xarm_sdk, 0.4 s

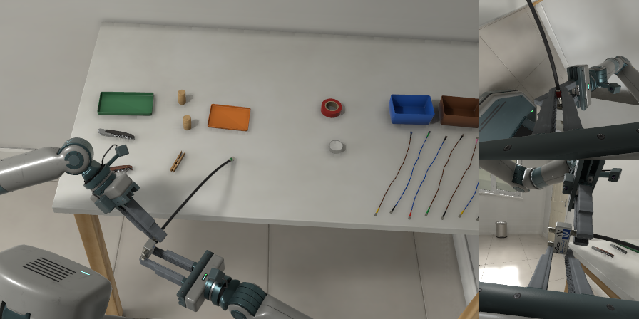R 440 -78 100, 49 86 -10, 87 -50 -1, 24. L 466 -99 147, -40 -67 -62, -31 -54 78, 11. Camera -272 -227 1383, 61 -4 -79, -2 -100 4
right.set_servo_cartesian([439.5, -78.1, 100.4, -174.9, -84.5, 55.2])
right.set_gripper_position(158)
left.set_servo_cartesian([465.9, -99.0, 147.0, 128.7, 0.6, -30.2])
left.set_gripper_position(70)

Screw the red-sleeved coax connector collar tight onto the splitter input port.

right.set_servo_cartesian([440.2, -80.1, 100.6, -173.9, -85.3, 53.7])
right.set_gripper_position(1)
left.set_servo_cartesian([468.3, -97.0, 147.1, 105.8, 0.3, -29.6])
left.set_gripper_position(51)
